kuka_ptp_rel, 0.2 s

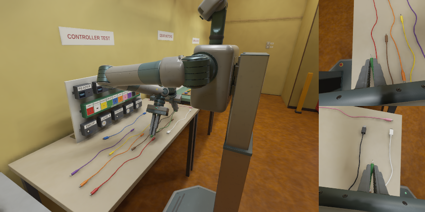R joints 86 40 -124 137 -114 99 13, 372 -317 66, 1 -50 -87, -100 -2 0, 9. L joints 85 6 -118 126 -94 95 37, 339 109 70, -3 50 -87, 100 8 1, 9. Torso joints 776. Base. Camera -108 846 564, 45 -82 -35, -88 -48 1

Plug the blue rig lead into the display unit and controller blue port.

R: PTP_REL {A1 -3.11, A2 -1.19, A3 -1.79, A4 -0.72, A5 -4.20, A6 -0.19, A7 0.89}
R: GRIP(0.1)
L: PTP_REL {A1 -2.70, A2 -0.11, A3 -2.11, A4 -0.77, A5 -2.74, A6 -0.72, A7 1.36}
L: GRIP(0.0)
